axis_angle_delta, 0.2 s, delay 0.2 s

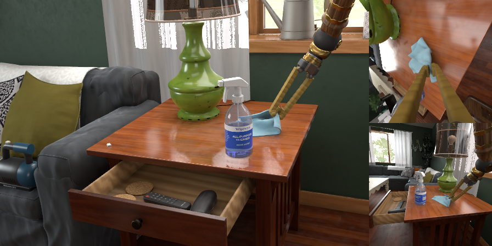R 797 577 707, -21 51 -84, 32 -77 -55, 4. Camera -645 274 1188, 85 41 -33, 41 -91 -7

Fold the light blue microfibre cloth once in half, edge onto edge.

position: 1.5 -3.7 -3.1; rotation: 0.92 0.39 0.00 6.5; gripper: 0.0
